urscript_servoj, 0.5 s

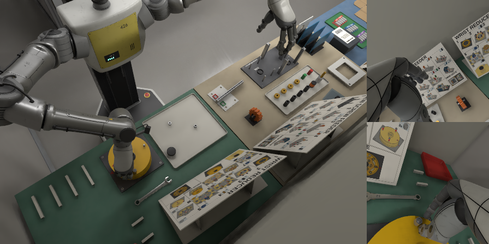R joints 112 61 -115 110 -108 71 -67, 597 -246 86, 0 0 -100, 78 -62 0, 5, tips 16 36 135, 17 66 136, 7 47 80, -11 44 71. L joints 80 83 -34 110 88 -98 46, 589 380 406, 0 0 -100, -100 0 0, 104, tips 9 10 133, 25 -112 135, 7 -113 135, -11 -113 131. Torso joints 646. Base. Camera 915 -279 1025, -35 31 -88, 60 80 4
servoj([1.9537, 1.0602, -2.0132, 1.9199, -1.8932, 1.2337, -1.1628]) # right
rq_move(243) # right
set_thumb([0.016, 0.036, 0.135]) # right
set_index([0.017, 0.066, 0.136]) # right
set_middle([0.007, 0.047, 0.080]) # right
set_ring([-0.011, 0.044, 0.071]) # right
servoj([1.3919, 1.4539, -0.5888, 1.9172, 1.5323, -1.7020, 0.7953]) # left
rq_move(0) # left
set_thumb([0.009, 0.010, 0.133]) # left
set_index([0.025, -0.112, 0.135]) # left
set_middle([0.007, -0.113, 0.135]) # left
set_ring([-0.011, -0.113, 0.131]) # left
set_torso([0.646])
set_base([0.000, 0.000, 0.0000])

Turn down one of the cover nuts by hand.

servoj([1.9523, 1.0201, -1.9929, 1.9213, -1.8812, 1.2583, -1.1294]) # right
rq_move(245) # right
set_thumb([0.016, 0.037, 0.135]) # right
set_index([0.017, 0.065, 0.136]) # right
servoj([1.3932, 1.4537, -0.5889, 1.9188, 1.5324, -1.7036, 0.7971]) # left
set_base([0.000, 0.000, -0.0003])
